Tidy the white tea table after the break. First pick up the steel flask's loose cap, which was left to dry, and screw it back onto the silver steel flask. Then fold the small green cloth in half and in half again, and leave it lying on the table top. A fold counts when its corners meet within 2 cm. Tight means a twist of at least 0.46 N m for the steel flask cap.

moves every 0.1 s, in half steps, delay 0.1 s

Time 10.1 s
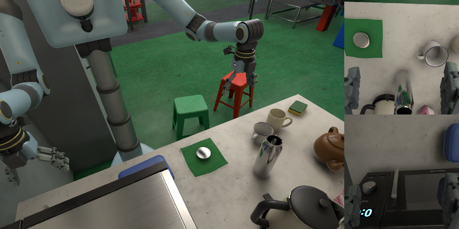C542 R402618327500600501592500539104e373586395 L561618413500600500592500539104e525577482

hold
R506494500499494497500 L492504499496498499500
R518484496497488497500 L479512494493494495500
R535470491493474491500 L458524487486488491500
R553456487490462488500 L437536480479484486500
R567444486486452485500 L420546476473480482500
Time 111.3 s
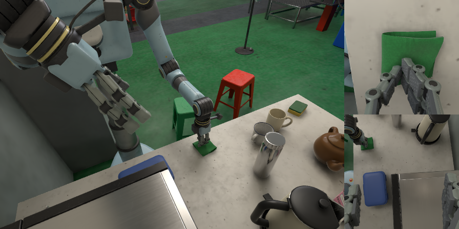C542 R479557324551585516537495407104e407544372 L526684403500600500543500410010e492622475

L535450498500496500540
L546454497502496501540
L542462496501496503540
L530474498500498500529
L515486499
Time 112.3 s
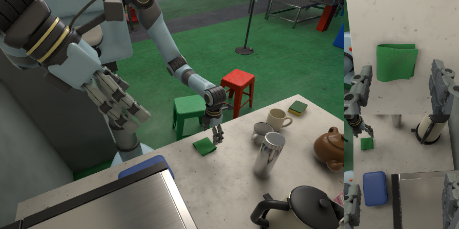C542 R479558324551585516537495407104e407544372 L536673402500600500546500411080e501619473

hold
hold
hold
hold
hold
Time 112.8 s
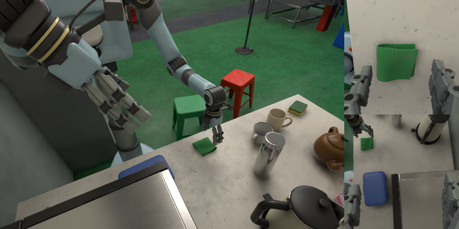C542 R479558324551585516537495407104e407544372 L536673402500600500546500411080e501619473

done
